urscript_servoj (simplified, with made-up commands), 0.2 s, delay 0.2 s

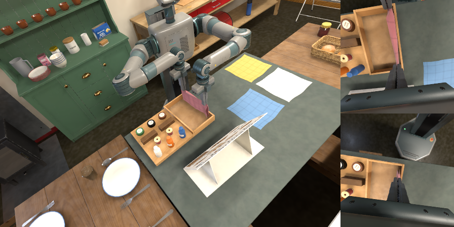R joints 99 38 -86 137 -78 91 89, 403 -140 147, 0 0 -100, -19 98 0, 3. L joints 96 2 -88 81 96 -93 -90, 597 -102 148, 0 0 -100, -19 98 0, 3. Torso joints 622. Base. Camera 1268 -492 985, -64 16 -75, 44 88 -19
right: servoj([1.7267, 0.6586, -1.5036, 2.3952, -1.3700, 1.5920, 1.5500])
right: rq_move(250)
left: servoj([1.6812, 0.0364, -1.5304, 1.4097, 1.6728, -1.6311, -1.5701])
left: rq_move(250)
set_torso([0.622])
set_base([0.000, 0.000, 0.0000])

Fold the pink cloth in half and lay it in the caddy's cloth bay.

right: servoj([1.6950, 0.6759, -1.5221, 2.4056, -1.4121, 1.5853, 1.5412])
right: rq_move(249)
left: servoj([1.6577, 0.0236, -1.5433, 1.3983, 1.6499, -1.6138, -1.5722])
left: rq_move(249)
set_base([0.000, 0.000, 0.0004])
